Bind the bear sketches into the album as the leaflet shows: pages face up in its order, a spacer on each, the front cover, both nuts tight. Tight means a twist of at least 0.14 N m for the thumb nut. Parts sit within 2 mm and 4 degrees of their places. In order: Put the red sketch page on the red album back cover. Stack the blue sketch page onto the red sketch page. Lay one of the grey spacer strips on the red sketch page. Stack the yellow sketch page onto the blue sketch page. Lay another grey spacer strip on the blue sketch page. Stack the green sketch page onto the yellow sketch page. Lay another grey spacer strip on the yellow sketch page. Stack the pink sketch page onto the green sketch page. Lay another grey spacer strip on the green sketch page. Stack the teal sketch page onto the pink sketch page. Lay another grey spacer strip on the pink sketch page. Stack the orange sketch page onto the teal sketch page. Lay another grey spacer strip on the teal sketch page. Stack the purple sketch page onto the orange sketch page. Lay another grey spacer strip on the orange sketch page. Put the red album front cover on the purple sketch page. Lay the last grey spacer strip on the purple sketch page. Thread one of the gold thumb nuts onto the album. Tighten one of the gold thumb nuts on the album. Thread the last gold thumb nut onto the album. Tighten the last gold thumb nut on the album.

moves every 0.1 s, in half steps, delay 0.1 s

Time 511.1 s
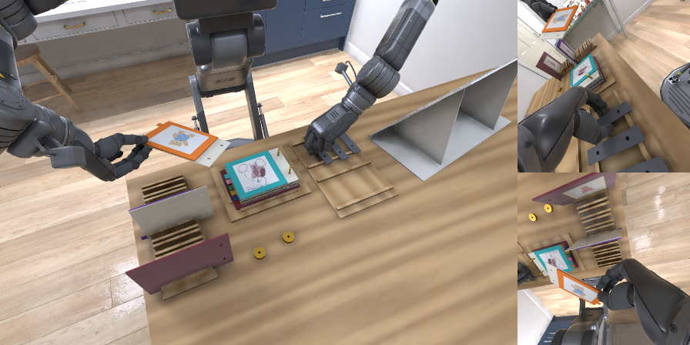C552 R441593342550534580482594471000t513540624i523554625m504554625r490543556l478542550e382547380 L536637382498600499591503542019t515471624i523436625m506436625r490460561l479460555e597554448

Ll501502499
Ll501501500
hold
Ll501501501
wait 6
L501476502
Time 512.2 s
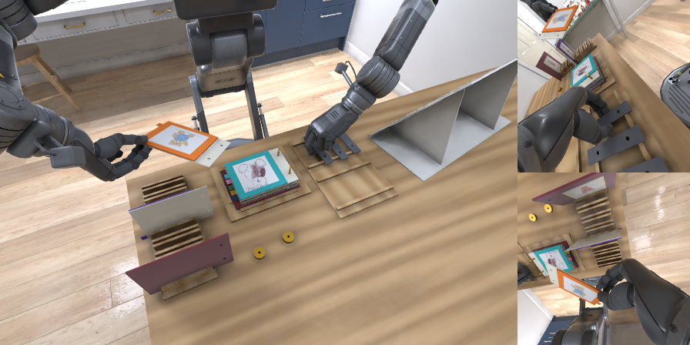C552 R441593342550534580482594471000t513540624i523554625m504554625r490543556l478542550e382547380 L536637382498600499591503542019t515471624i523436625m506436625r490460559l480462554e597554448

L500452500
L494432494500500500500
L484430489
L464448473500502500500e485470465
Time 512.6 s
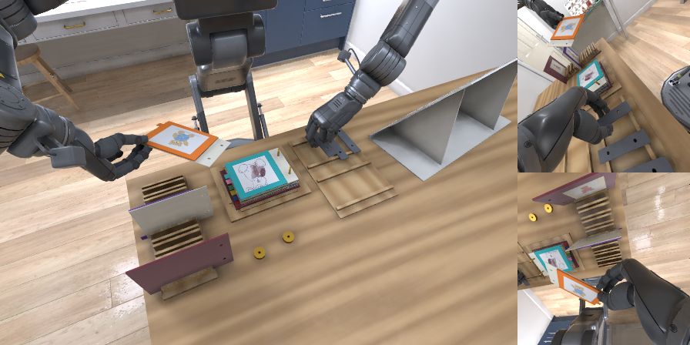C552 R441593342550534580482594471000t513540624i523554625m504554625r490543556l478542550e382547380 L535625380498600499591502542019t515471624i523436625m506437625r490460559l480462554e598548449

L446474458500504500500
L438490447
L439496448500502500500
L451500460500502500500
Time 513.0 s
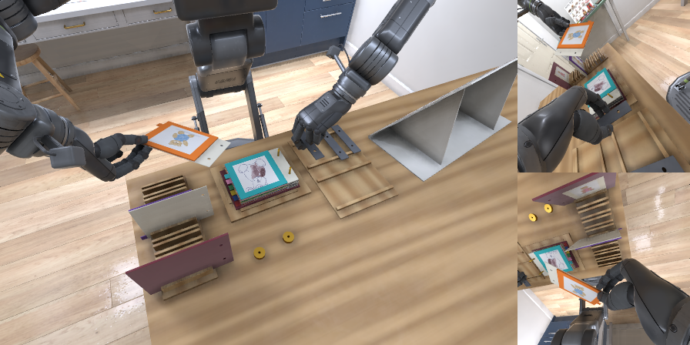C552 R441593342550534580482594471000t513540624i523554625m504554625r490543556l478542550e382548380 L523622370498600499591502540019t515471624i523436625m506437625r490460559l480462554e590547436

L464500473
L480498487498502501500
hold
hold
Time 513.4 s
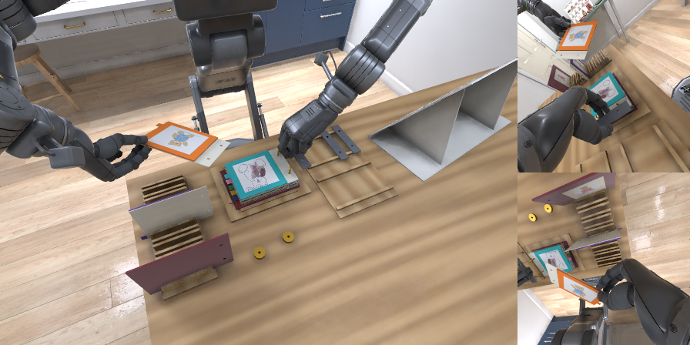C552 R441593342550534580482594471000t513540624i523554625m504554625r490543556l478542550e382548380 L518622366498600499592502539019t515471624i523436625m506437625r490460559l480462554e586548431

hold
hold
L488502496
L474506493497502499500
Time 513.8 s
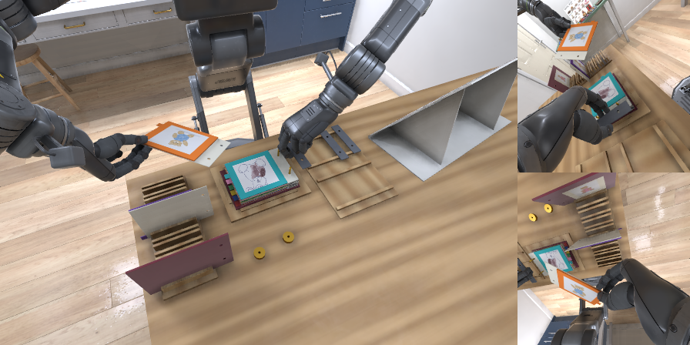C552 R441593342550534580482594471000t513540624i523554625m504554625r490543556l478542550e382548380 L517622366498600499592503539019t515471624i523436625m506437625r490460559l480462554e586549431

L469506491e475502475
L473506491e481500481
L482506494498500501500e488502489
L494508501
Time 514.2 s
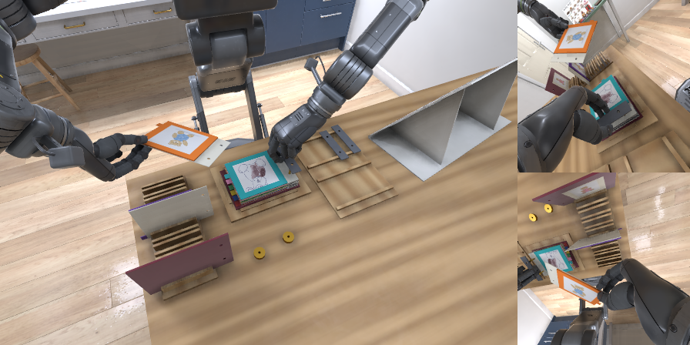C552 R441593342550534580482594471000t513540624i523554625m504554625r490543556l478542550e382548380 L511624364498600498592503538019t515471624i523436625m506437625r490460559l480462554e582549427

R501494502 L501504502
hold
hold
L501500502
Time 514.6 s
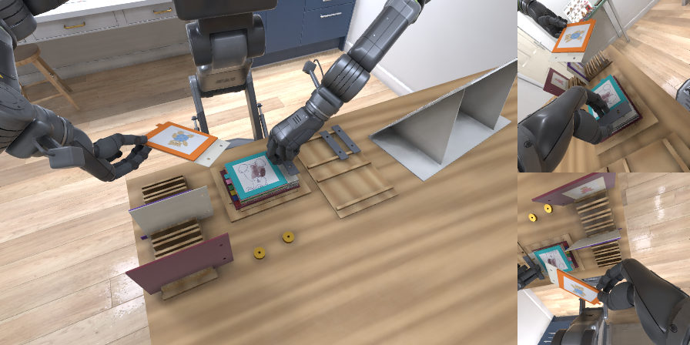C552 R441593342550534580482594471000t513540624i523554625m504554625r490543556l478542550e382548380 L511625364498600498592503538019t515471624i523436625m506437625r490460559l480462554e582550427

hold
hold
hold
L502502503
L502506503
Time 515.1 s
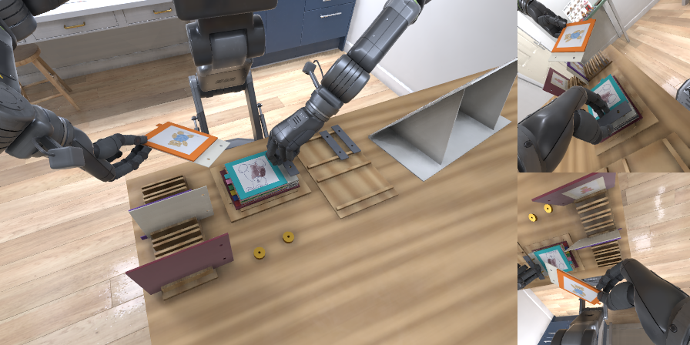C552 R441593342550534580482594471000t513540624i523554625m504554625r490543556l478542550e382548380 L511626364498600498592503538019t515471624i523436625m506437625r490460559l480462554e582550427

L502506503
L501504502
hold
L501498502
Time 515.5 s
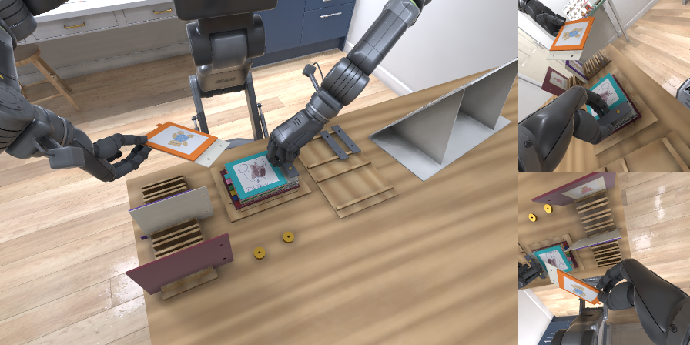C552 R441593342550534580482594471000t513540624i523554625m504554625r490543556l478542550e382548380 L511627363498600498592503538019t515471624i523436625m506437625r490460559l480462554e581551427

hold
L501498502
L499498503
L499498506
hold
L503498505
